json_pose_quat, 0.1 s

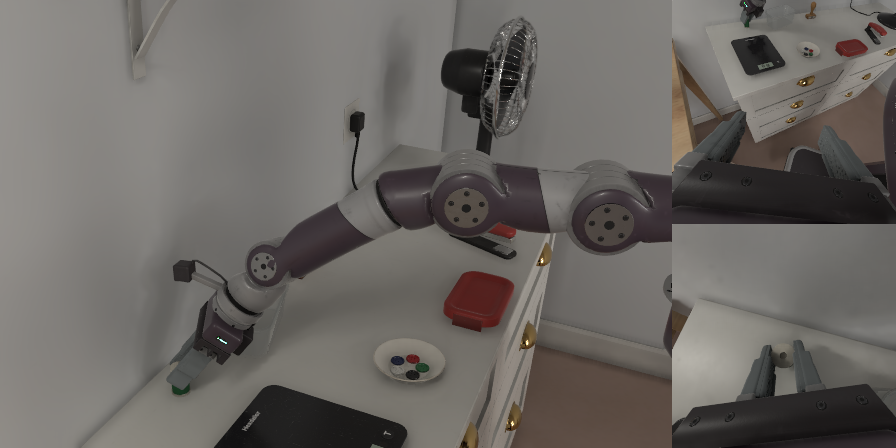R 673 -517 37, 57 -19 -80, -32 -95 0, 26. L 326 31 227, 17 -76 -63, -98 -19 -3, 94. Camera 818 390 733, -34 -82 -45, -93 36 4
{"right": {"position": [0.673, -0.517, 0.037], "rotation": [0.049, 0.936, -0.152, 0.313], "gripper": 0.026}, "left": {"position": [0.326, 0.031, 0.227], "rotation": [0.261, 0.693, -0.580, 0.339], "gripper": 0.094}}

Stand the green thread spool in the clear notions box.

{"right": {"position": [0.672, -0.517, 0.036], "rotation": [0.048, 0.936, -0.152, 0.312], "gripper": 0.020}, "left": {"position": [0.326, 0.031, 0.226]}}
